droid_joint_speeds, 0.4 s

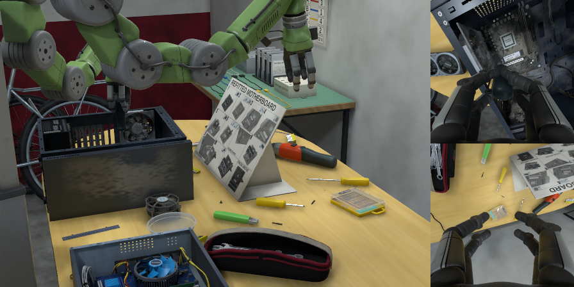R joints -1 31 39 57 118 154 55, 657 -177 380, 20 5 -98, 45 88 14, 43, tips 19 -30 147, 18 30 146, -18 30 147, -18 -30 147. L joints 34 0 36 79 114 154 130, 431 433 203, 0 0 -100, -65 -76 0, 0, tips 20 4 145, 18 -11 146, -18 -5 145, -18 11 146. Torso joints 805. Base. Camera -385 -1315 759, 53 78 -34, 82 -57 -2

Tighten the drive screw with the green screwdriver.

[0.00, 0.00, 0.00, 0.00, 0.00, 0.00, 0.00, 0.66, 0.000, 0.000, 0.000, 0.000, 0.000, 0.000, 0.000, 0.000, 0.000, 0.000, 0.000, 0.000, 0.00, -0.17, 0.36, -0.28, 0.21, -0.25, -2.01, 1.00, 0.000, -0.003, -0.002, 0.000, 0.004, -0.002, 0.000, 0.002, -0.001, 0.000, -0.003, -0.002, 0.000, 0.000, 0.000, 0.000]
